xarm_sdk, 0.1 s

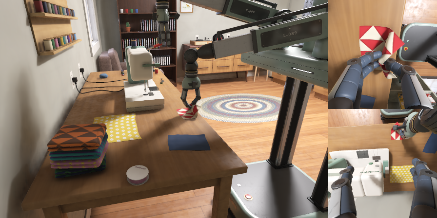R 622 -223 338, 0 0 -100, 0 100 0, 126, tips 0 -75 146, 12 74 147, -12 74 147. L 515 -89 45, -2 0 -100, -100 -1 2, 0, tips 0 4 145, 12 -9 146, -12 -9 146. Camera 835 818 432, -18 -90 -39, -98 21 -2
right.set_servo_cartesian([621.8, -223.3, 338.1, -180.0, 0.1, 180.0])
right.set_gripper_position(850)
right.move_thumb(0.0, -74.9, 145.6)
right.move_index(11.5, 73.6, 146.7)
right.move_middle(-11.5, 73.6, 146.7)
left.set_servo_cartesian([514.9, -89.3, 44.8, 179.0, -0.1, -89.7])
left.set_gripper_position(0)
left.move_thumb(0.0, 4.4, 144.6)
left.move_index(11.5, -8.7, 146.0)
left.move_middle(-11.5, -8.6, 145.9)

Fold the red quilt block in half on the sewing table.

right.set_servo_cartesian([621.7, -223.3, 338.1, -179.9, 0.1, 180.0])
left.set_servo_cartesian([536.5, -89.7, 39.2, 168.0, 0.0, -89.7])
left.move_thumb(0.0, 1.5, 143.5)
left.move_index(11.5, -6.5, 145.7)
left.move_middle(-11.5, -5.8, 144.9)
